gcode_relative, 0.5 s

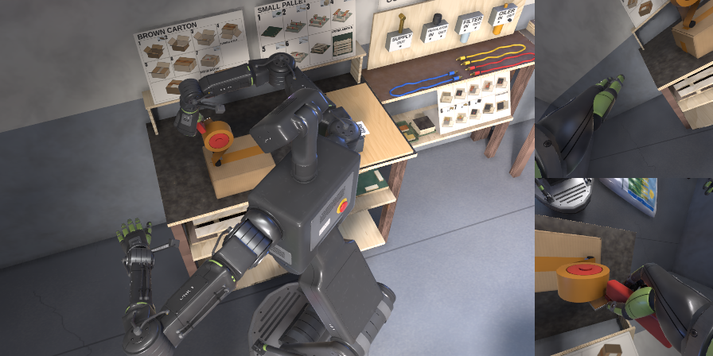R 573 -124 308, 44 -57 -70, -8 75 -66, 11, tips 28 24 126, 20 55 124, 5 43 112, -11 30 90, -18 24 80. L 412 308 201, 19 -10 -98, -88 43 -21, 29, tips 56 -104 74, 27 -143 97, 4 -153 102, -18 -145 97, -40 -124 85. Base. Camera -424 647 1481, 42 -48 -77, -79 -61 -6

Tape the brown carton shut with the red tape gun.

T1 G91 G1 X-24.8 Y-49.1 Z0.1 A-0.1 B0.0 C-5.0 S0.1
T2 G91 G1 X0.2 Y0.0 Z-0.1 A0.0 B0.0 C0.0 S29.2
M100 (base) 11.0 -1.0 5.3
